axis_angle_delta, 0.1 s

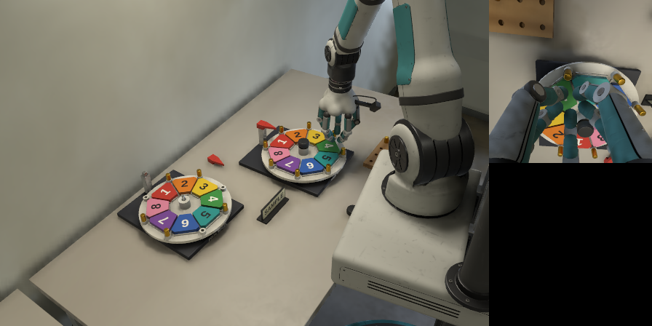R 328 -320 115, 1 0 -100, 84 54 1, 21, tips 0 -18 146, 17 -5 147, 11 15 147, -11 15 147, -17 -6 146. Base. Camera 13 726 912, 40 -67 -63, -89 -46 -7

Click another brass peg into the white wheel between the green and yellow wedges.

position: -5.0 -3.8 -0.3; rotation: -0.03 0.08 1.00 6.0; gripper: 2.1; thumb: 0.0 0.0 0.0; index: 0.0 0.0 0.0; middle: 0.0 0.0 0.0; ring: 0.0 0.0 0.0; little: 0.0 0.0 0.0
base: 0.0 0.0 0.0
